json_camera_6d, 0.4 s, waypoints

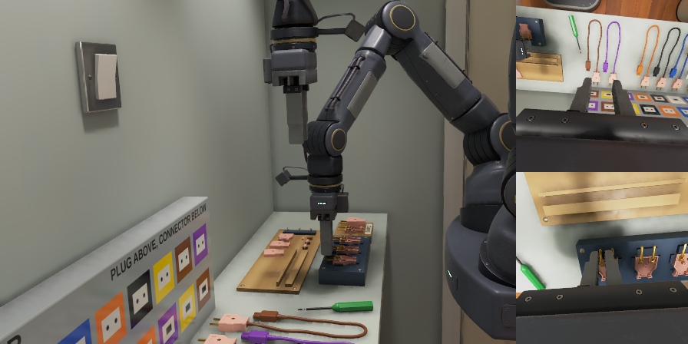R 140 154 1095, 5 98 18, 24 -19 95, 9. L 60 -56 799, 6 98 18, -25 19 -95, 30. Base. Camera 417, -5 -98 -18
{"right": {"position": [0.140, 0.154, 1.095], "rotation": [-0.969, 0.003, 0.247, 0.243, -0.185, 0.952], "gripper": 0.009}, "left": {"position": [0.060, -0.056, 0.799], "rotation": [0.967, -0.008, -0.255, -0.249, 0.190, -0.950], "gripper": 0.030}, "base": [0.000, 0.000, 0.000]}

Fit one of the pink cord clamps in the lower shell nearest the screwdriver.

{"right": {"position": [0.109, 0.133, 1.244], "rotation": [-0.969, 0.002, 0.247, 0.242, -0.185, 0.952], "gripper": 0.024}, "left": {"position": [0.060, -0.057, 0.799], "rotation": [0.967, -0.008, -0.255, -0.249, 0.190, -0.950], "gripper": 0.030}, "base": [0.000, 0.000, 0.000]}
